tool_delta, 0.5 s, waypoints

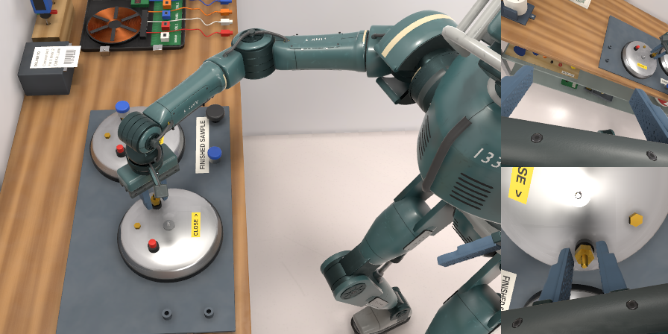R -197 1052 721, 1 100 0, -79 1 -62, 27. L 254 689 314, -74 67 3, -12 -17 98, 110. Base. Camera 1123, 0 80 61, 100 0 0

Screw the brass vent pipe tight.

R500500500500500375500 L500500500 B500500500
